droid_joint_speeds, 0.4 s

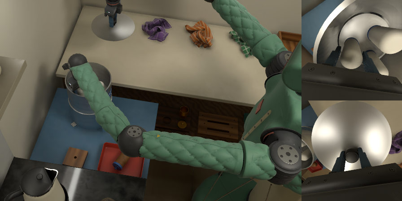R joints 101 45 -95 75 -84 94 -148, 940 -390 409, 0 0 -100, -4 -100 0, 35. L joints 91 12 -98 60 -86 83 -164, 984 -30 240, 0 0 -100, -52 -85 0, 59. Torso joints 677. Camera 478 941 1608, 10 -60 -80, -96 -26 8

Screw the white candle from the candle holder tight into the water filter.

[0.00, 0.00, 0.00, 0.00, 0.00, 0.00, 0.00, 0.77, 0.00, -0.01, -0.01, -0.01, 0.01, -0.01, 0.76, 0.46, 0.000]
